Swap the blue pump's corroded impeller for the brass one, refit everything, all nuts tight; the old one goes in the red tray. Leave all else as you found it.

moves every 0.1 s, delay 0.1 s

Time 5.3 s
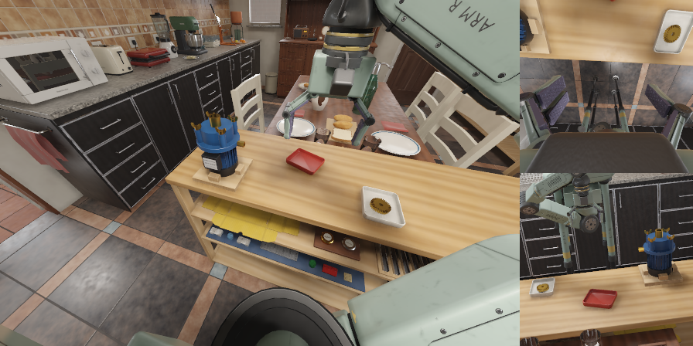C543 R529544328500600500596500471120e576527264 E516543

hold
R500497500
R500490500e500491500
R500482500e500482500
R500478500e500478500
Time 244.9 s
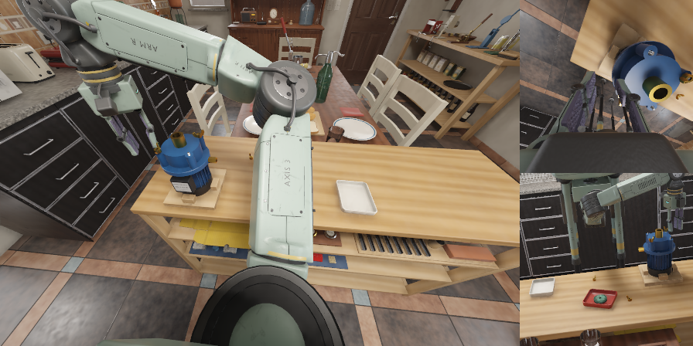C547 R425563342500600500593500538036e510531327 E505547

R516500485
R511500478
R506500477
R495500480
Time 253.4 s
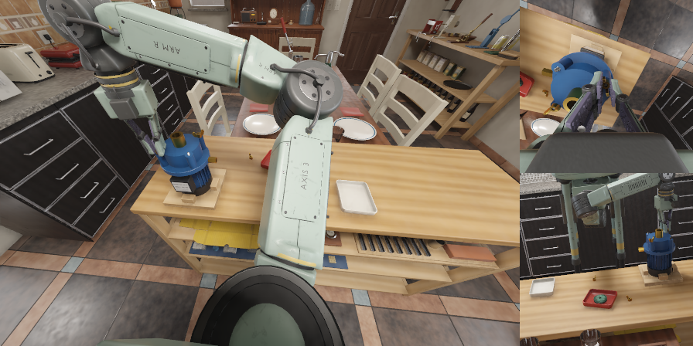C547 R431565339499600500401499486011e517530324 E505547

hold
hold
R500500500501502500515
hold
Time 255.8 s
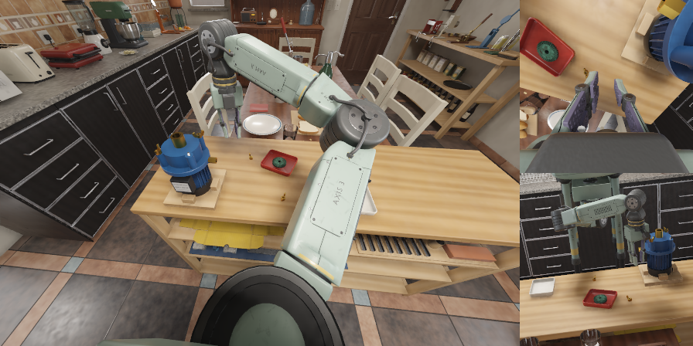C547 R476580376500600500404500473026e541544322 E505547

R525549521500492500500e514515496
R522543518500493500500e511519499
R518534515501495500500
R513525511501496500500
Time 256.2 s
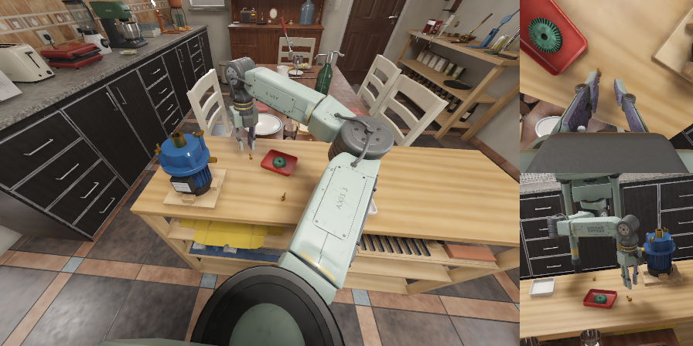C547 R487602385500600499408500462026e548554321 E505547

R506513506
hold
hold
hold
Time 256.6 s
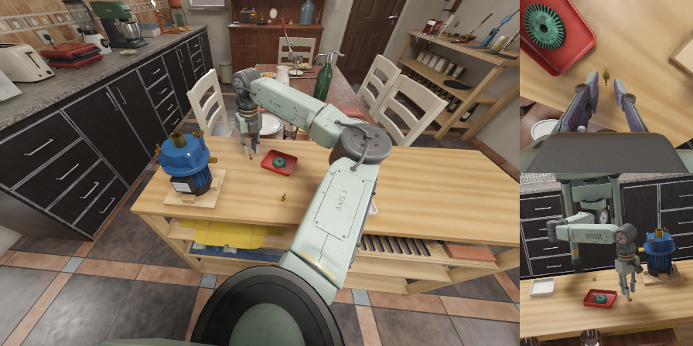C547 R488605387500600500408500460026e549556321 E505547

hold
R500507500
R500514500
R500518500
R500516500
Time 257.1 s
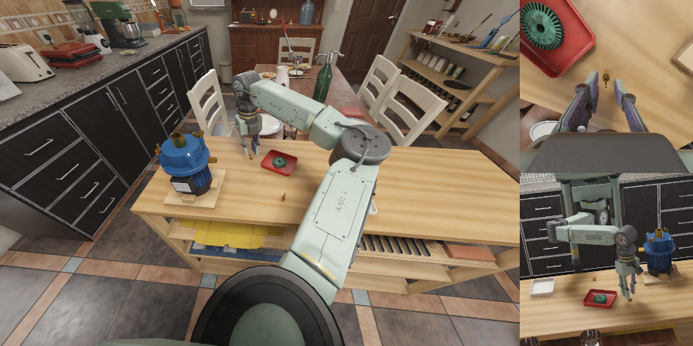C547 R488609387500600500408500460026e549558321 E505547

R500512499
R500507499
R500504500
hold
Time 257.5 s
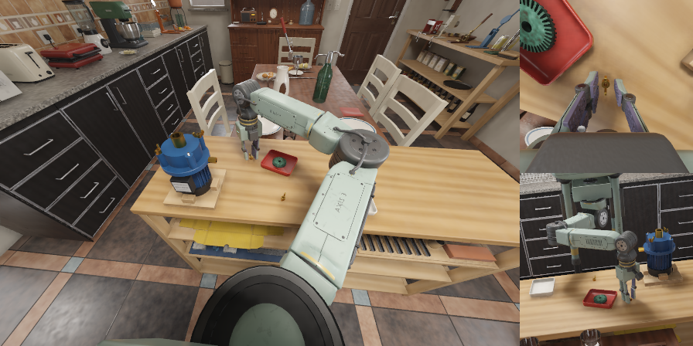C547 R488613386500600500408500460026e550560321 E505547

hold
R500499500500499500474
hold
hold
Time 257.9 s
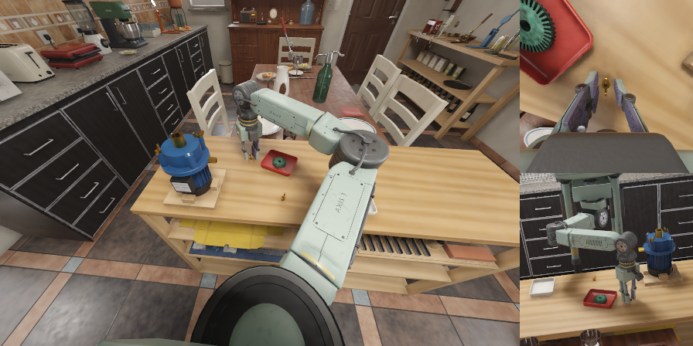C547 R488613387500600500409500459022e550560321 E505547

hold
hold
hold
hold
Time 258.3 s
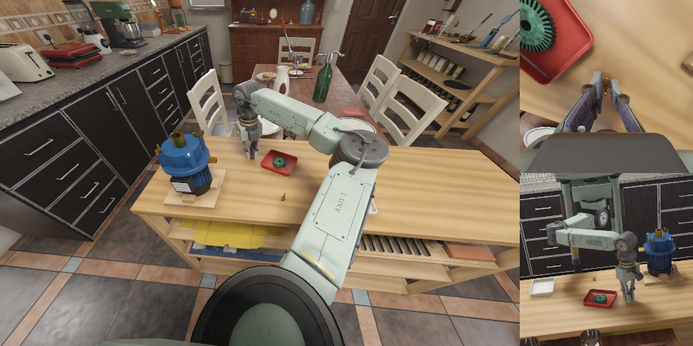C547 R488613387500600500409500459012e550560321 E505547

hold
hold
hold
R500489500
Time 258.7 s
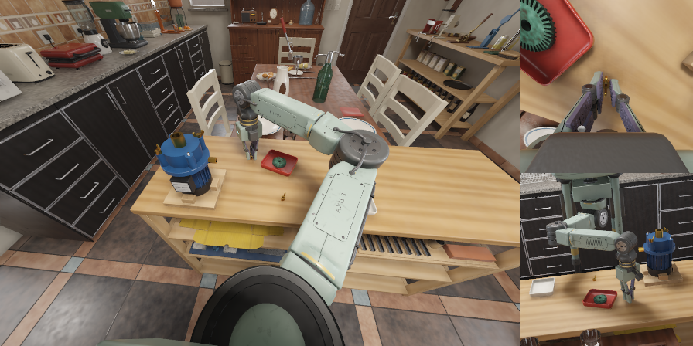C547 R488613387500600500409500459011e550560321 E505547

R498476499500498500500
R492462496500486500500
R484457492500471500500
R476455488499458500500
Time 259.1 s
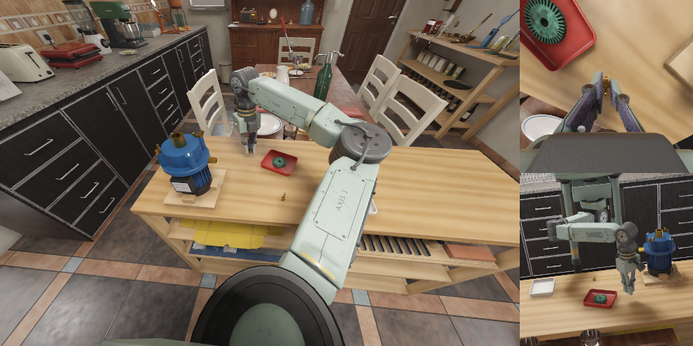C547 R485599385500600500419500441011e547553321 E505547

R471455485499449500500
R470456484500445500500e481477503
R468455483500443500500e478473502
R468456484500444500500
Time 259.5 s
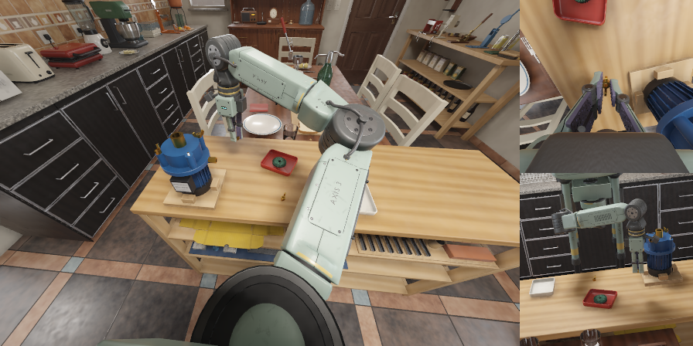C547 R472580378500600500484500401011e539544323 E505547

R468456484499443500500
R468458483499443500500
R467461482500444500500
R462470481500444500500
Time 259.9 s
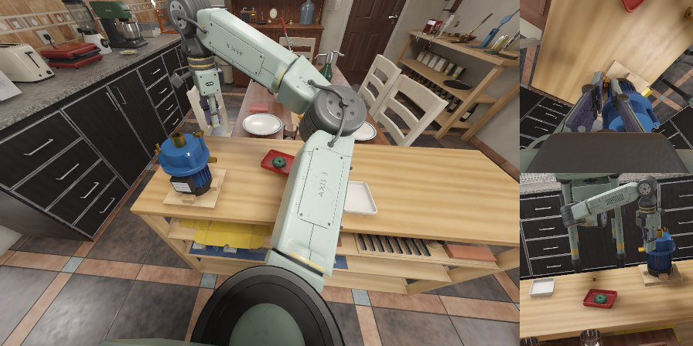C547 R461564372500600500553500415011e530539325 E505547

R458480479500443500500e469487503
R456495478500446500500e472492504
R457503477500449500500
R464509481499458500500
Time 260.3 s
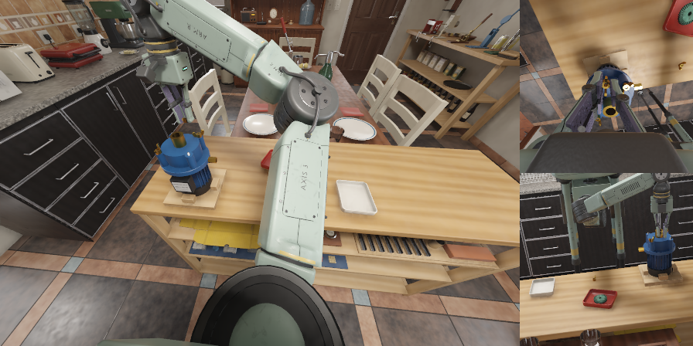C547 R441558362501600500599499488011e514536328 E505547

R475509487499469501500
R488505494500484501500
R496502498
hold
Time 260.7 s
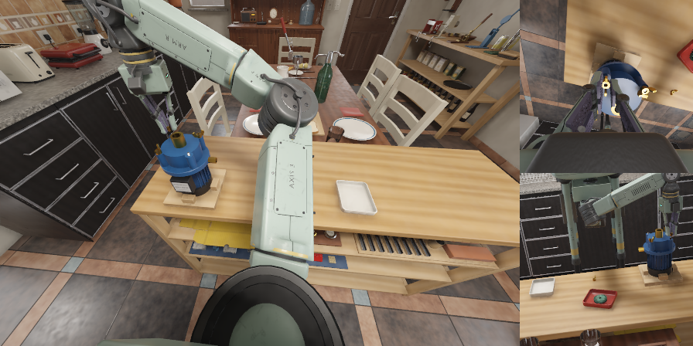C547 R434561359500600500599500517011e510538330 E505547

hold
R500503500
R500506500
R501508500
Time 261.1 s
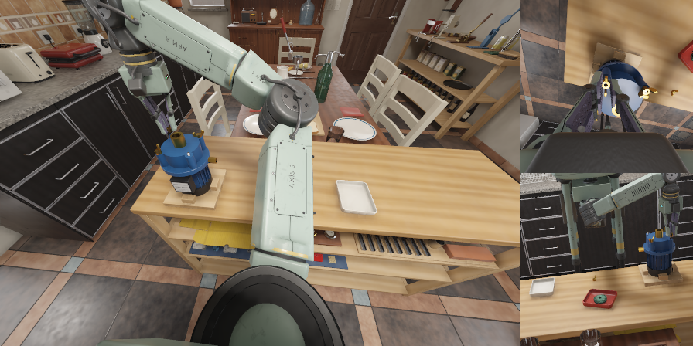C547 R434562359500600500599500516011e510539330 E505547

R501508500
hold
hold
R500502501499519500500
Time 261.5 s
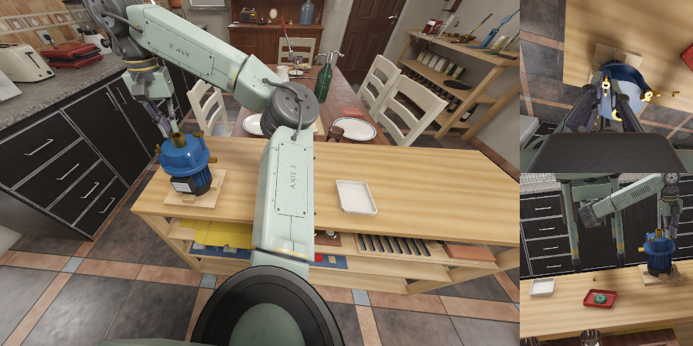C547 R434564359500600500599500516011e511540331 E505547

R500502500500539500500
R500502500500547500500
R500502500500548500500
R500502500500549500500
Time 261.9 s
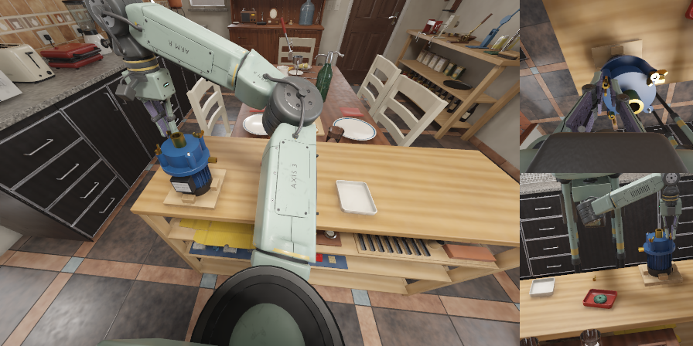C547 R434564359500600500594500465011e512537329 E505547

R500502500500545500525
R500502501500528500500
R500502501500512500500
R500500500
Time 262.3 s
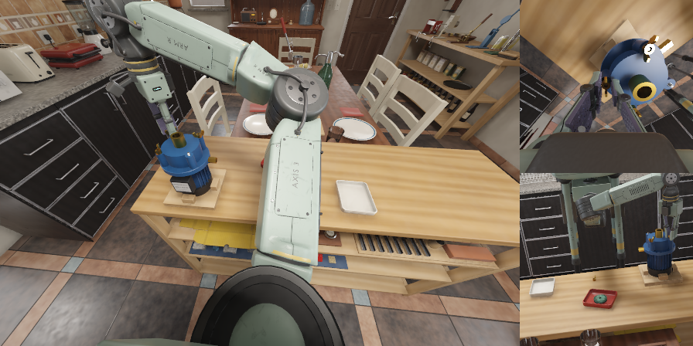C547 R434564359500600500564500423022e513533327 E505547

hold
hold
R498500500
R486499498
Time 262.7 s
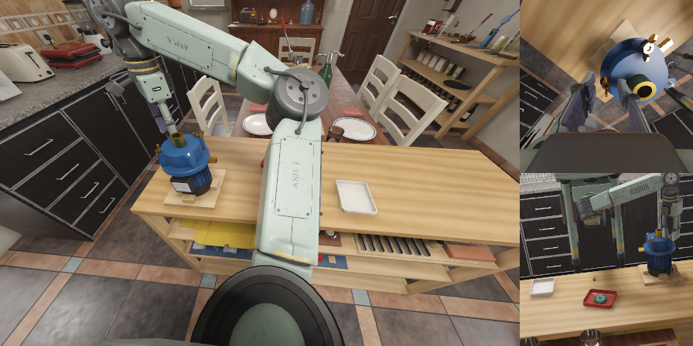C547 R434564359500600500563500423036e513533327 E505547

R475498498
R474498506
R482499515
R494500521
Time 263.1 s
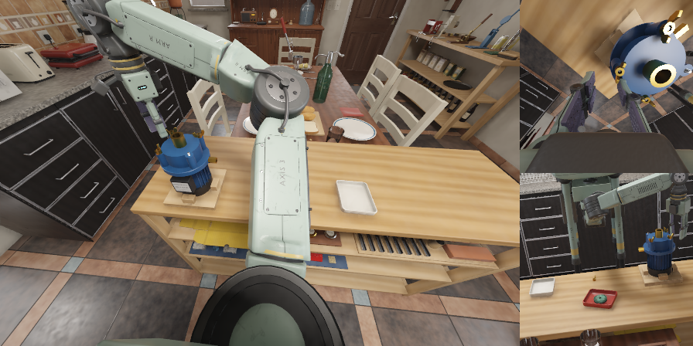C547 R424564361500600500563500423036e503533328 E505547

R504500522
R513500520
R517500515
R521501506
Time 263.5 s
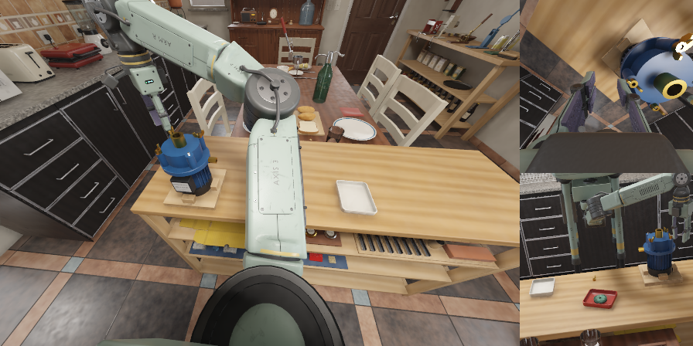C547 R429564369500600500563500423036e503534329 E505547

R521500495
R519500486
R513500481
R502500480
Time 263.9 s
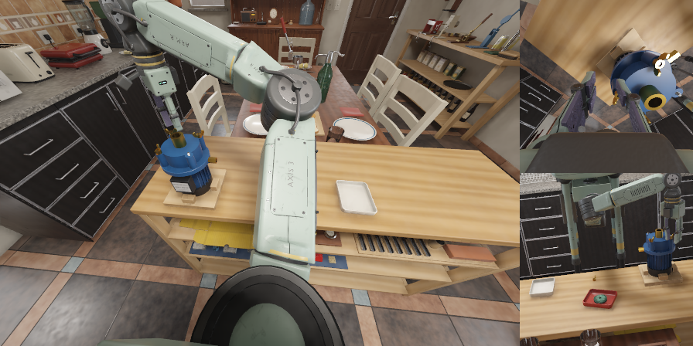C547 R436564364499600500563501423036e512534327 E505547

R490499481
R482499483
R480500488
R479500498
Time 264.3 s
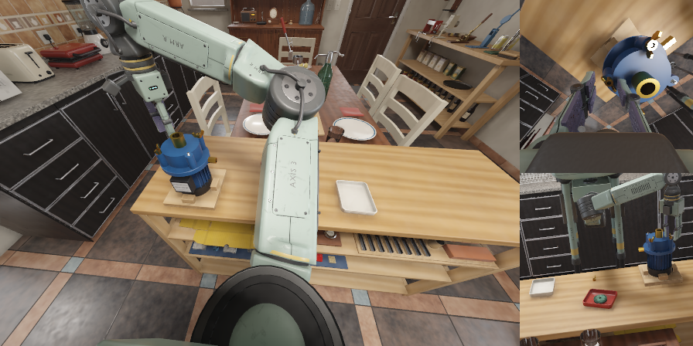C547 R430564358500600501564500423036e510532327 E505547

R480500510
R485500518
R492500522
R504500520
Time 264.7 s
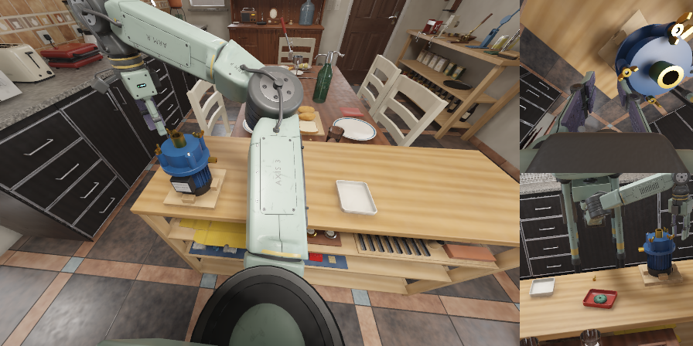C547 R424564364500600500564500423036e501533329 E505547

R514500518
R521500513
R523500507
R521500496
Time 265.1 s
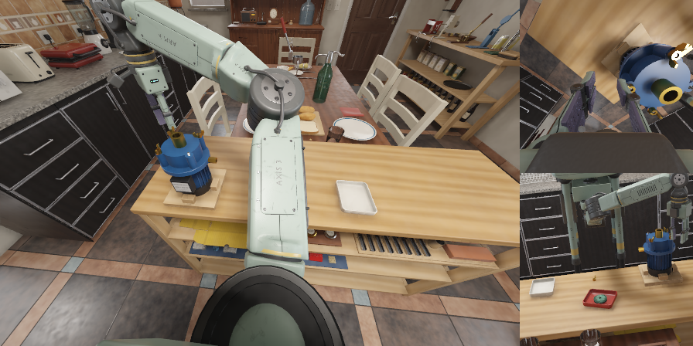C547 R431564369499600500563500423036e506534328 E505547

R517500486
R509500480
R500500478
R490500479
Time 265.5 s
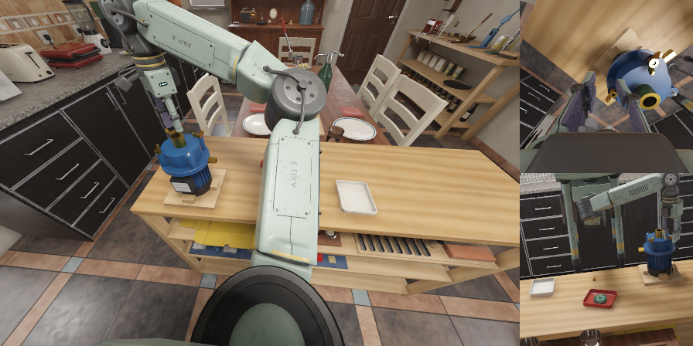C547 R435564363499600501563501423036e512533327 E505547

R484500484
R479500491
R478500501
R480500511
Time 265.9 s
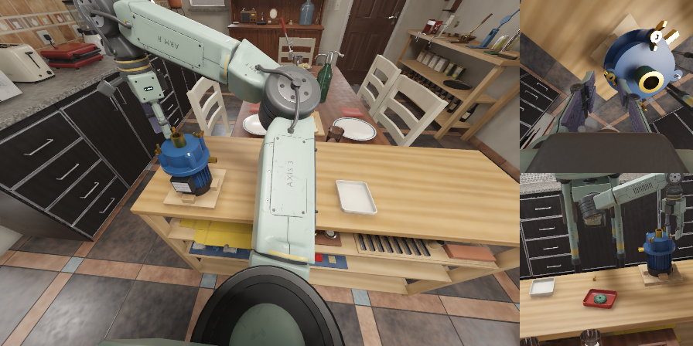C547 R427564358500600500563500423037e507533328 E505547

R485500518
R495500521
R507500520
R516500519
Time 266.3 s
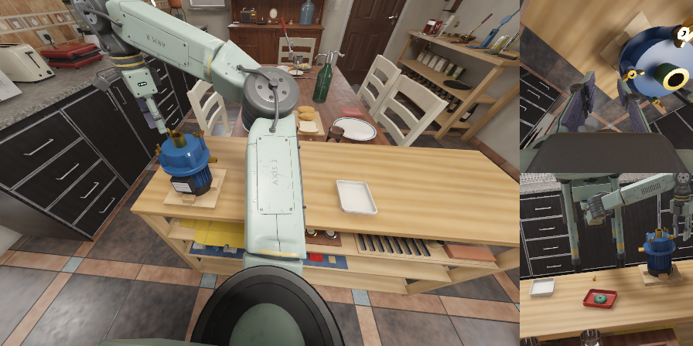C547 R425564366500600499564500423037e501533329 E505547

R519500515
R521500504
R520500492
R517500483
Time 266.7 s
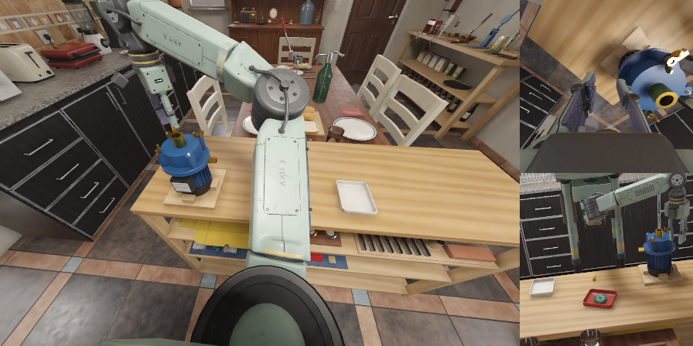C547 R433564368499600500563501423035e509534328 E505547

R510500479
R500500479
R489499482
R481499486
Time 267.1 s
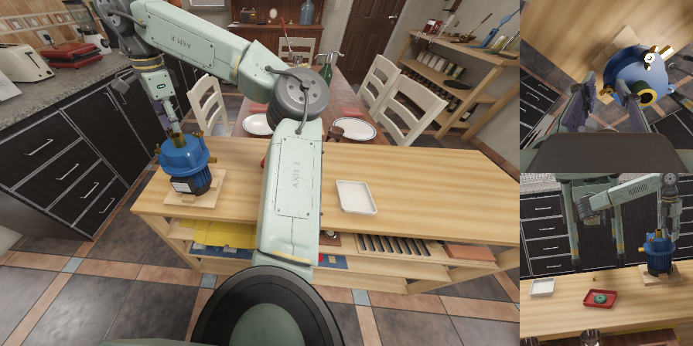C547 R434564360500600501563501423036e513533327 E505547

R477499490
R478500501
R482501512
R489501520
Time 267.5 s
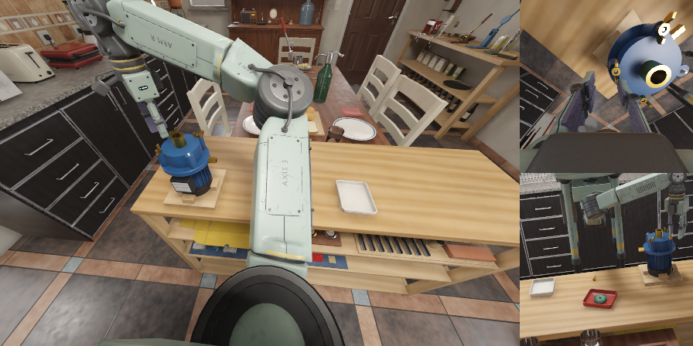C547 R425564360500600500563500423037e504533328 E505547

R496500522
R507500520
R515500516
R520500510
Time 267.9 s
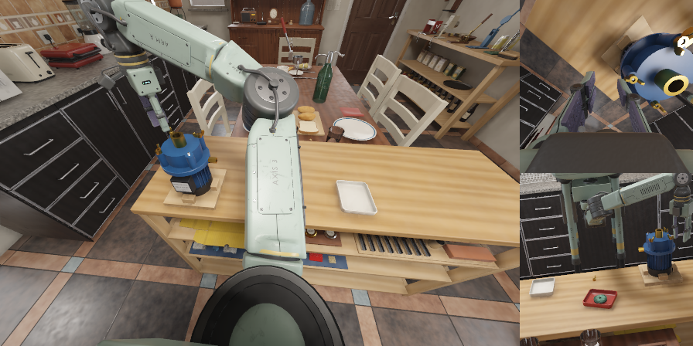C547 R427564368500600500563500423036e502534329 E505547

R521500504
R518500503
R514500505
R515500496
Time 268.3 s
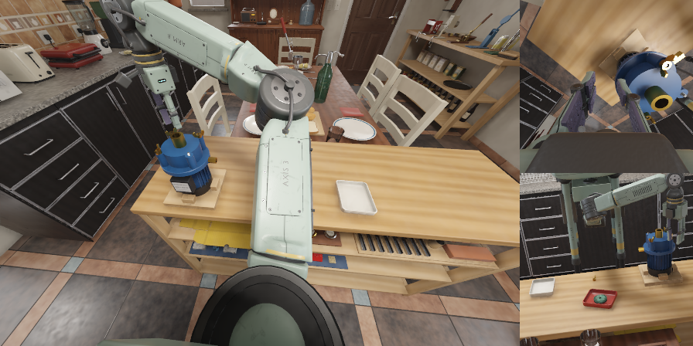C547 R434564370500600500563500423036e508534328 E505547

R516500483
R508500477
R495500479e503494496
R487502483
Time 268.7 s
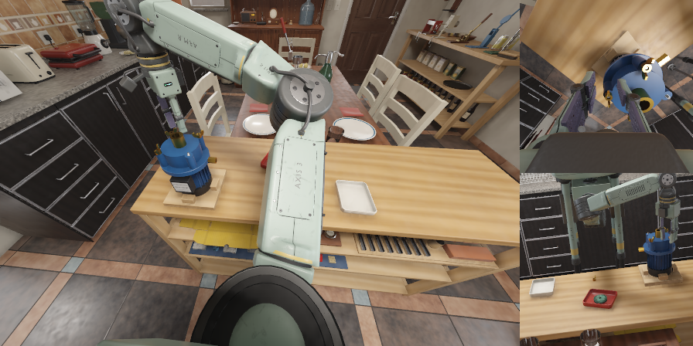C547 R437564362500600500563501423036e515532326 E505547

R488504487
R493503493
hold
hold
